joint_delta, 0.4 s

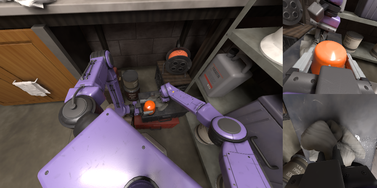R joints 78 -14 64 54 69 66 -85, 503 150 401, 16 11 -98, -62 -76 -19, 17. L joints 90 43 9 121 -97 92 -61, 372 185 439, 79 -58 -22, -59 -81 0, 86. Torso joints 397. Camera 103 43 1098, 41 33 -85, 63 -78 0

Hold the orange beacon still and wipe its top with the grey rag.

R481495495482494480503493 L500499500499501500502490
